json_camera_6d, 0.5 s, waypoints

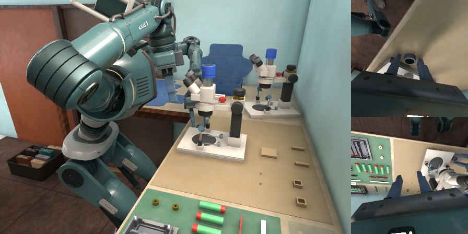R -8 -61 663, 18 89 41, -4 -41 91, 39. L 103 34 1025, 10 100 2, 98 -10 18, 43. Base. Camera 472, -1 -91 -41
{"right": {"position": [-0.008, -0.061, 0.663], "rotation": [-0.983, 0.178, 0.040, -0.037, -0.412, 0.910], "gripper": 0.039}, "left": {"position": [0.103, 0.034, 1.025], "rotation": [-0.179, 0.000, 0.984, 0.979, -0.097, 0.178], "gripper": 0.043}, "base": [0.000, 0.000, 0.000]}

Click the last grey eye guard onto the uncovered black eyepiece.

{"right": {"position": [-0.008, -0.061, 0.663], "rotation": [-0.983, 0.178, 0.040, -0.037, -0.412, 0.910], "gripper": 0.039}, "left": {"position": [0.103, 0.034, 1.025], "rotation": [-0.180, 0.000, 0.984, 0.979, -0.097, 0.179], "gripper": 0.000}, "base": [0.000, 0.000, 0.000]}
